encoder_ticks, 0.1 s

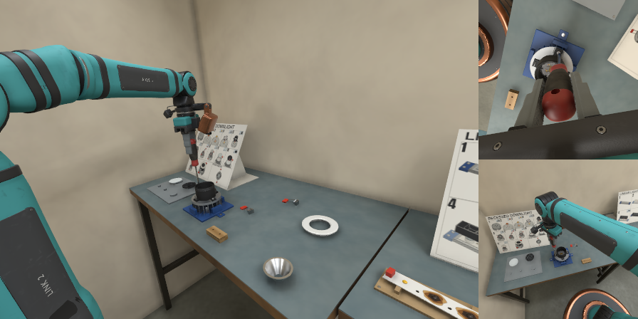R joints -36 -10 103 1 87 83, 460 290 225, -1 1 -100, 74 67 0, 31. Camera 176 -485 399, 51 81 -28, 83 -55 -11
1643,1934,3219,2058,3038,2996,31

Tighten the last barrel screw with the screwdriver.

1642,1933,3220,2051,3042,2589,22
